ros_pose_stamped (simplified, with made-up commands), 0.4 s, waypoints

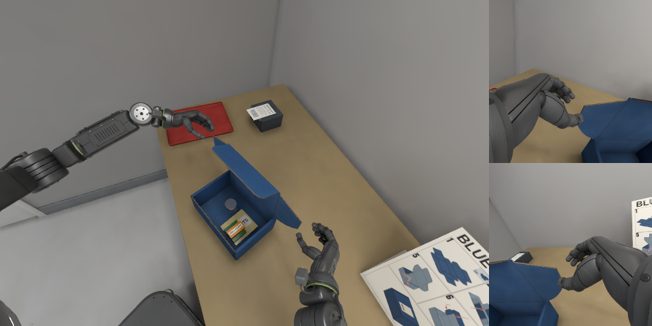R 599 -224 1038, 41 75 -52, 90 -41 12, 32, tips 12 17 105, 18 62 105, 4 61 106, -10 62 102, -23 64 91. L 672 204 1040, 14 -85 -51, -99 -10 -12, 31, tips 13 -18 104, 17 -62 106, 4 -61 106, -11 -62 102, -23 -64 92. Base. Camera 354 -208 1571, 46 36 -81, 64 -77 2
right_pose: {position: {x: 0.5986, y: -0.2240, z: 1.0385}, orientation: {x: -0.716, y: -0.496, z: -0.440, w: 0.220}}
right_gripper: {position: 0.0324}
right_thumb: {thumb_x: 0.0124, thumb_y: 0.0168, thumb_z: 0.1047}
right_index: {index_x: 0.0181, index_y: 0.0622, index_z: 0.1054}
right_middle: {middle_x: 0.0037, middle_y: 0.0614, middle_z: 0.1056}
right_ring: {ring_x: -0.0104, ring_y: 0.0622, ring_z: 0.1020}
right_little: {little_x: -0.0227, little_y: 0.0639, little_z: 0.0914}
left_pose: {position: {x: 0.6716, y: 0.2044, z: 1.0396}, orientation: {x: 0.624, y: -0.605, z: 0.399, w: 0.294}}
left_gripper: {position: 0.0314}
left_thumb: {thumb_x: 0.0129, thumb_y: -0.0176, thumb_z: 0.1044}
left_index: {index_x: 0.0174, index_y: -0.0618, index_z: 0.1055}
left_middle: {middle_x: 0.0037, middle_y: -0.0614, middle_z: 0.1057}
left_ring: {ring_x: -0.0108, ring_y: -0.0619, ring_z: 0.1022}
left_little: {little_x: -0.0229, little_y: -0.0641, little_z: 0.0920}
base: {forward: 0.0000, left: 0.0000, turn_left: 0.000}

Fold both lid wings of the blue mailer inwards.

right_pose: {position: {x: 0.6130, y: -0.1972, z: 1.0308}, orientation: {x: -0.717, y: -0.471, z: -0.442, w: 0.263}}
right_gripper: {position: 0.0185}
right_thumb: {thumb_x: 0.0125, thumb_y: 0.0245, thumb_z: 0.1047}
right_index: {index_x: 0.0181, index_y: 0.0549, index_z: 0.1054}
right_middle: {middle_x: 0.0037, middle_y: 0.0530, middle_z: 0.1056}
right_ring: {ring_x: -0.0103, ring_y: 0.0555, ring_z: 0.1020}
right_little: {little_x: -0.0227, little_y: 0.0566, little_z: 0.0914}
left_pose: {position: {x: 0.6759, y: 0.1769, z: 1.0315}, orientation: {x: 0.626, y: -0.584, z: 0.393, w: 0.335}}
left_gripper: {position: 0.0182}
left_thumb: {thumb_x: 0.0130, thumb_y: -0.0237, thumb_z: 0.1044}
left_index: {index_x: 0.0173, index_y: -0.0529, index_z: 0.1056}
left_middle: {middle_x: 0.0038, middle_y: -0.0525, middle_z: 0.1058}
left_ring: {ring_x: -0.0108, ring_y: -0.0546, ring_z: 0.1022}
left_little: {little_x: -0.0229, little_y: -0.0590, little_z: 0.0920}
